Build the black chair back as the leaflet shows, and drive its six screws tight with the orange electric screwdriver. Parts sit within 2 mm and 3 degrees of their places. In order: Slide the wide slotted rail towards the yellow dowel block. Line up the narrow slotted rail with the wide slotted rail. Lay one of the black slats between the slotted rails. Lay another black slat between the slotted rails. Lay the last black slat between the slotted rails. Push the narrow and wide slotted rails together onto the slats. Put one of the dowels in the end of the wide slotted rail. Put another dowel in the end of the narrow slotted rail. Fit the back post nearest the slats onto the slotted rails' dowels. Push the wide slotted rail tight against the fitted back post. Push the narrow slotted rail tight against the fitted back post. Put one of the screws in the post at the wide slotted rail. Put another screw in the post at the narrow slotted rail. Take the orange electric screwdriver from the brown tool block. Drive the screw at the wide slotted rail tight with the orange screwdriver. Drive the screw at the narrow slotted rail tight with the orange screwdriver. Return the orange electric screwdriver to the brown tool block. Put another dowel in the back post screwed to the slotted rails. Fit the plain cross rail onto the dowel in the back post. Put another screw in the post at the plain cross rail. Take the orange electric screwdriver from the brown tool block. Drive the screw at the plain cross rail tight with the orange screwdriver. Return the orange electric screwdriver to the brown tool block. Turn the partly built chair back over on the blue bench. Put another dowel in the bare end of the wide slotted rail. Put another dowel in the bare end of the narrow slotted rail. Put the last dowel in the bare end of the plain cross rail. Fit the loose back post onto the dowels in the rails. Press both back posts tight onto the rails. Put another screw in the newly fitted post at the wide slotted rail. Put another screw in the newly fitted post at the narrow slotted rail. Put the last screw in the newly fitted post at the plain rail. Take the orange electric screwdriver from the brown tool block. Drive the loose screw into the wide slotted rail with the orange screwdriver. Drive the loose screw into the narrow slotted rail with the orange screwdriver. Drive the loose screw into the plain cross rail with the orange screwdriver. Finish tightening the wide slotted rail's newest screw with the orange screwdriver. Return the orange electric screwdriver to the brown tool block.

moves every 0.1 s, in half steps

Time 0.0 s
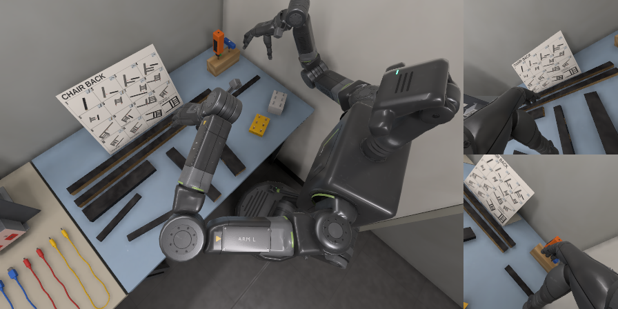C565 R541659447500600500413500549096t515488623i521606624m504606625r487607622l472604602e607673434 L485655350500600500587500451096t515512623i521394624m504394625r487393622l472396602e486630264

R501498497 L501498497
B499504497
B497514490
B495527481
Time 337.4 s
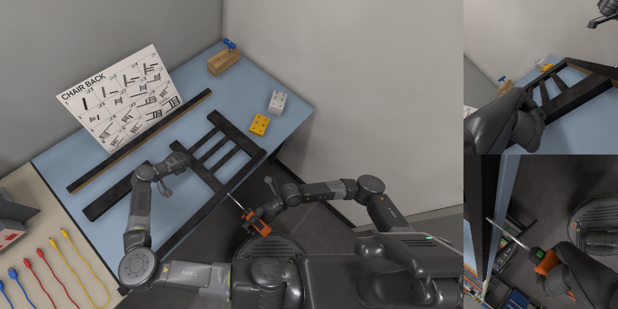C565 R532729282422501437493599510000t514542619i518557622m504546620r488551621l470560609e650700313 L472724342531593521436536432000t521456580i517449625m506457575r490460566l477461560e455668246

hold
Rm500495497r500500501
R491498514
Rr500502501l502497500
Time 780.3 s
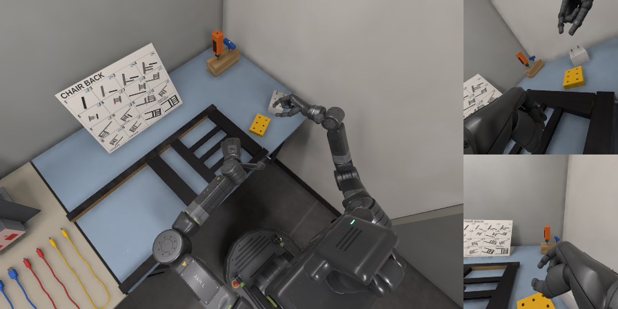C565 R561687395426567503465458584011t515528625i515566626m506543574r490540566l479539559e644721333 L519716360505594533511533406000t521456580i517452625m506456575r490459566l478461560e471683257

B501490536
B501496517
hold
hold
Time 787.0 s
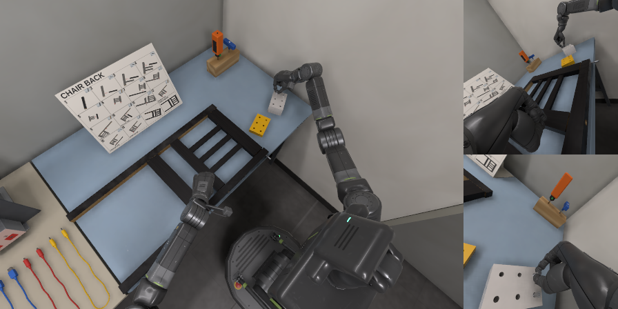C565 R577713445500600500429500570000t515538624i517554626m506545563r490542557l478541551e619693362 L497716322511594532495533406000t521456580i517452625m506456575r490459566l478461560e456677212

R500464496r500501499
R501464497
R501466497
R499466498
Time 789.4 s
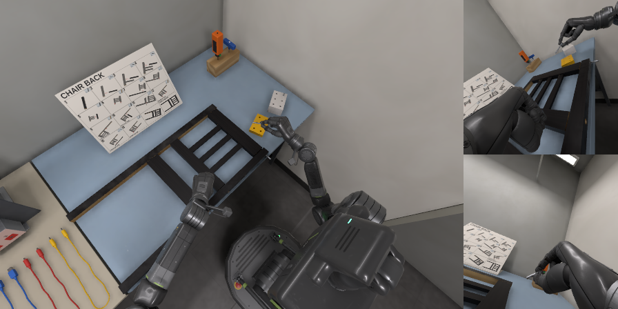C565 R551699384423542547477412541000t515538624i517554626m506545563r490542556l478541551e626744297 L497716322511594532495533406000t521456580i517452625m506456575r490459566l478461560e456678212

R475506430520498533500t503509497r500501500l500501500
R481506447514500525500
R488506464509502516500
R490506470507502512500e616436592
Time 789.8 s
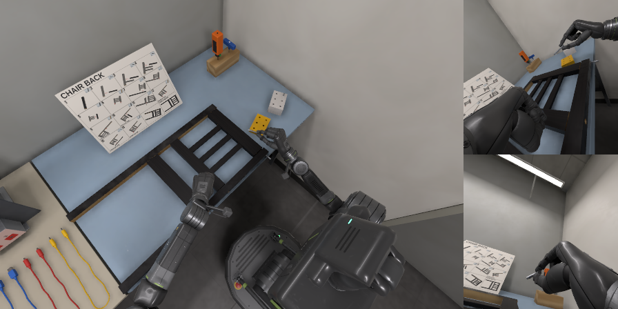C565 R546700372417521551494405530000t516538624i517554626m506545563r490543556l478542551e644740295 L497716322511594532495533406000t521456580i517452625m506456575r490459566l478461560e456678212

R491506471507500512500e580446576
R490506470507500512500e533472541 L502498499500502500500
R481508447513502516500
R473514416518504519500
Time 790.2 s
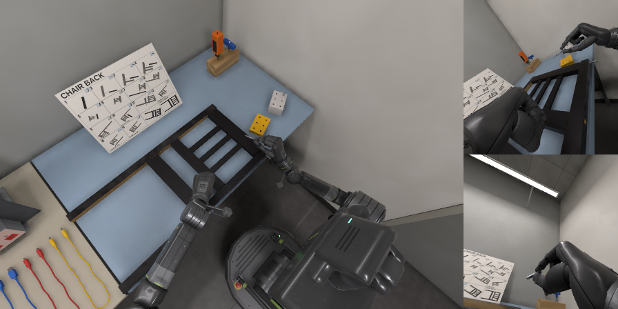C565 R544702365416511553503403525000t516538624i517554626m506545563r490543556l478542551e655733305 L497716322512594532494533406000t521456580i517452625m506456575r490459566l478461560e456677213

R470518398520504518500 L499498498
R472524391520506512500
R475528394516508502500
R479530394513510495500
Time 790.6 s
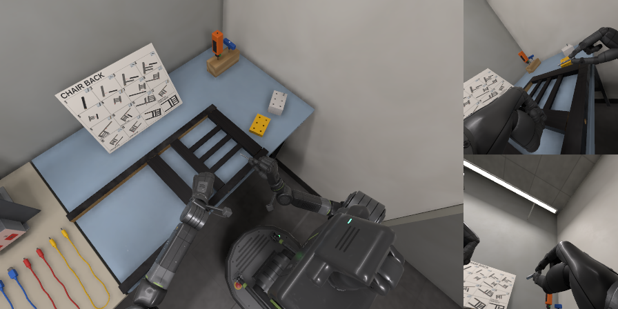C565 R537707341419497558511401510000t516538624i517554626m506545563r490543556l478542551e650737296 L497716322512594532494533406000t521456580i517452625m506456575r490459566l478461560e456677213

R481532393513512490500
R481534393513512489500e489508433
R480534396512512487500e488504436
R480534396511512485500e486502432
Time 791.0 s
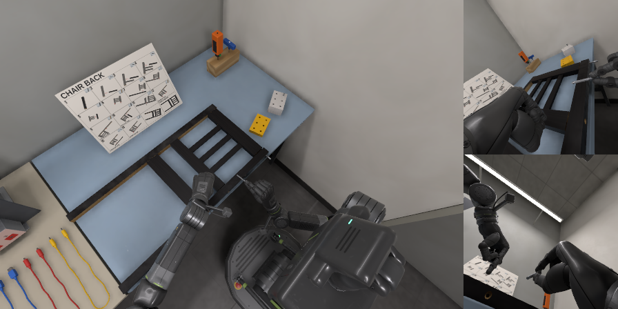C565 R534714321424498565504400502000t516538624i517554626m506545563r490543556l478542551e648739282 L497716322512594532494533406000t521456580i517452625m506456575r490459566l478461560e456677212

R482534400510512487500e484502433
R483534408508512488500e483502446
R483534440507508491500e481504484
R483538472e480508508
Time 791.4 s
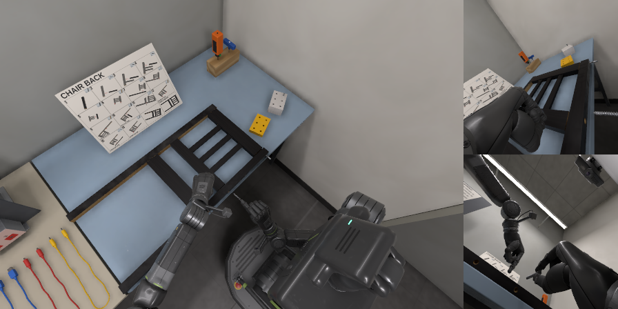C565 R530721303429500571496400496000t516538624i517554626m506545563r490543556l478542551e644740271 L497716322512594532494533406000t521456580i517452625m506456575r490459566l478461560e456677213

R485538500e481508516
R487536510e483508511
R493522509500500500500e488506509
R498508505
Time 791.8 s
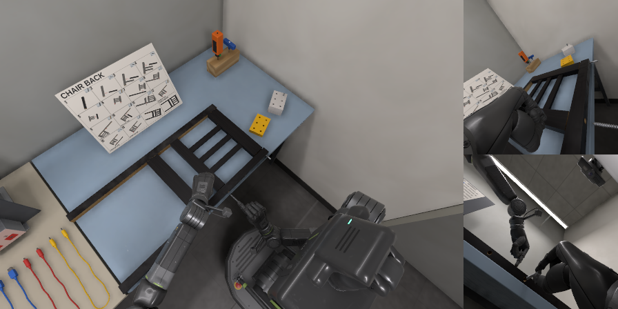C565 R527728303429500571496400495000t516538624i517554626m506545563r490543556l478542551e641741274 L497716322512594532494533406000t521456580i517452625m506456575r490459566l478461560e456677212

R501500502
hold
Rt501508497
hold
hold
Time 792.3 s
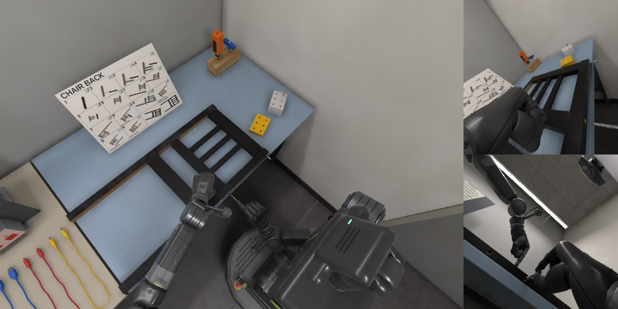C565 R527728303429500571495400495000t516538624i517554626m506545563r490543556l478542551e641741274 L497716322512594532494533406000t521456580i517452625m506456575r490459566l478461560e456677212

R503500503 L501500504
hold
hold
hold
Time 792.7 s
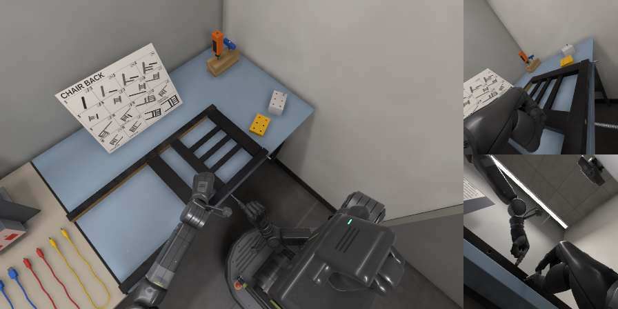C565 R528729304429500571495400495000t516538624i517554626m506545563r490543556l478542551e641741274 L497716322512594532494533406000t521456580i517452625m506456575r490459566l478461560e456677213

R497500503503502503500 L500516500
R492500507507502506500 L500532500
R490500508507502506500 L500536500
R492500507504502505500 L501526502
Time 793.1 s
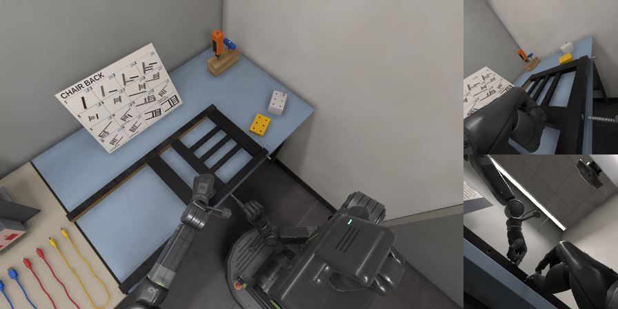C565 R527729305430496571498400492000t516538624i517554626m506545563r490543556l478542551e638742276 L497721322512594532494533406000t521456580i517452625m506456575r490459566l478461560e456681213

L502522499
R501500502501500502500 L504518499
L503516497
Li500501500
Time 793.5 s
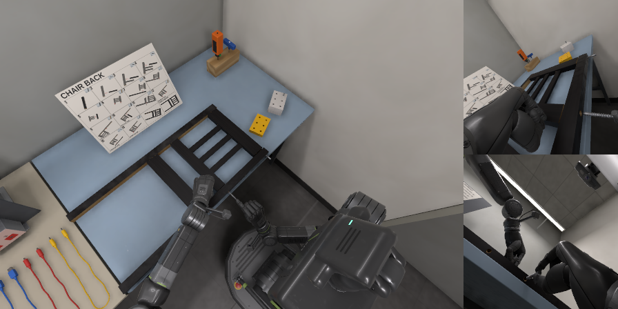C565 R526729305431493572500400491000t516538624i517554626m506545563r490543556l478542551e637743277 L497723322511594533494534406000t521456580i517451625m506456575r490459566l478461560e457682212

R499498503
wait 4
R499498503
hold
hold
Li500502499
R501500502
Li500501500
Li500501500
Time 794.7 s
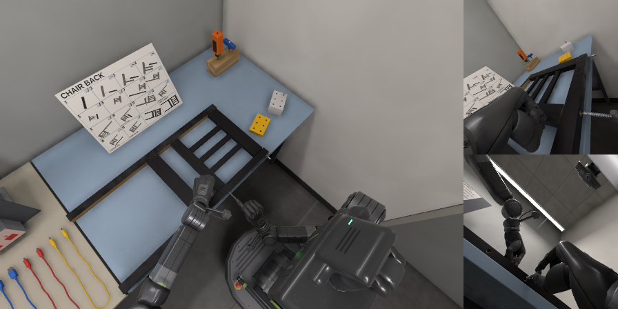C565 R526729305431493572500400491000t516538624i517554626m506545563r490543556l478542551e637743277 L497723322512594533494534406000t521456580i517452624m506456575r490459566l478461560e457683212

hold
hold
R499502503
Li500502499
hold
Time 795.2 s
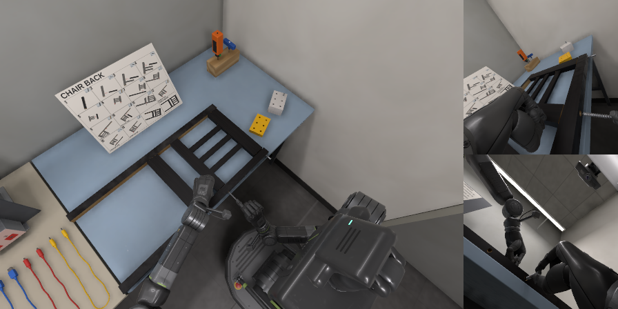C565 R526729305431493572500400491000t516538624i517554626m506545563r490543556l478542551e637743277 L497723322512594533494534406000t521456580i517451625m506456575r490459566l478461560e457683212

R501498502
Li500501500
Li499500500
R500498500 Li500501500
Li500504499
hold
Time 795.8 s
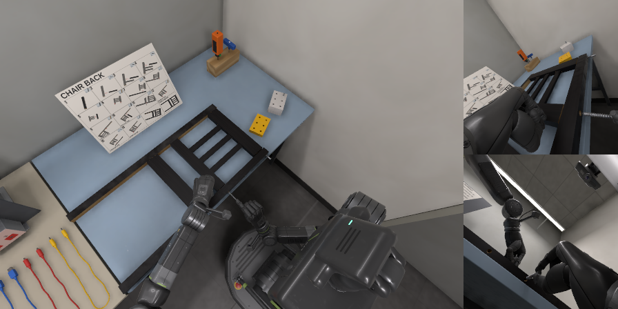C565 R526729305431493572500400491000t516538624i517554626m506545563r490543556l478542551e637743276 L497723322512594533494534406000t521456580i517451625m506456575r490459566l478461560e457683212

hold
Li500504498
hold
Li501505498
Li501506498
R499498503
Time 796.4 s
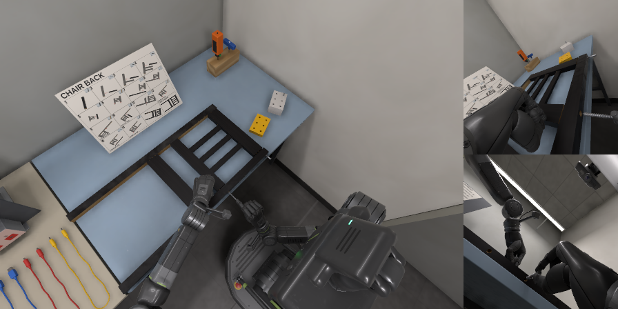C565 R526729305431493572500400491000t516538624i517554626m506545563r490543556l478542551e637743276 L497723322512594533494534406000t521456580i517451625m506456575r490459566l478461560e457683212

R498498505 Li501507498
R496498506 Li501506498
R498500505 Li501505498
R498500505
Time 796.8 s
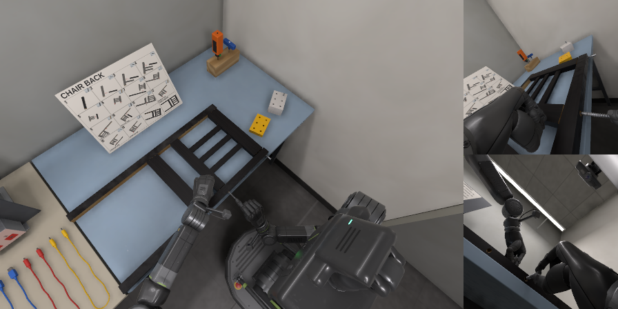C565 R525729306431493572500400491000t516538624i517554626m506545563r490543556l478542551e636743277 L497723322512594533494534406000t521456580i517452624m506456575r490459566l478461560e457683212

Li500504499
R497500503 Li500503499
hold
R497500503
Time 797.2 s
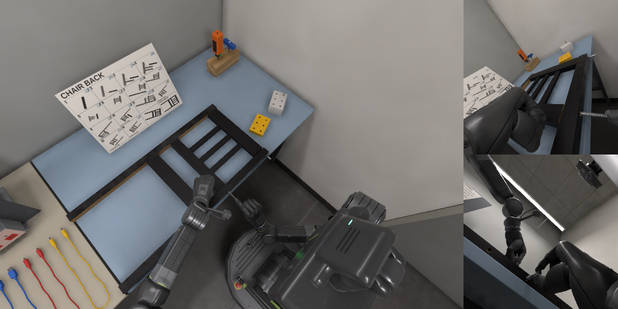C565 R525729306431493572500400491000t516538624i517554626m506545563r490543556l478542551e636743277 L497723322512594533494534406000t521456580i517452625m506456575r490459566l478461560e457683212

R497498503
R498498505
R498500505 Li501505498
hold
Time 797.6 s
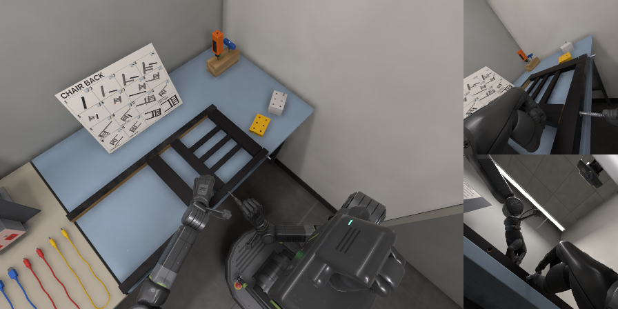C565 R524729307431493572500400491000t516538624i517554626m506545563r490543556l478542551e635743277 L497723322512594533494534406000t521456580i517452625m506456575r490459566l478461560e457683212

R497500503
Li501506498
hold
hold
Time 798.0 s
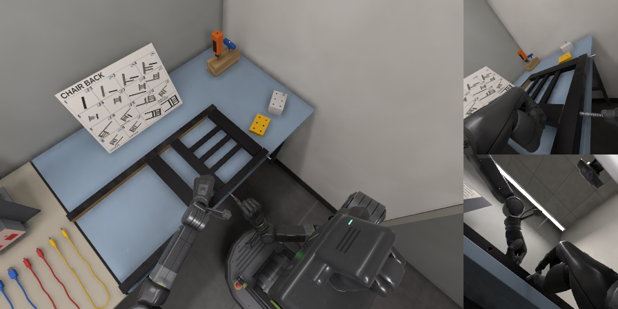C565 R524729307431493572500400491000t516538624i517554626m506545563r490543556l478542551e635743277 L497723322512594533494534406000t521456580i517452625m506456575r490459566l478461560e457683212

R494500507
R490500513
R486498514
R486498514
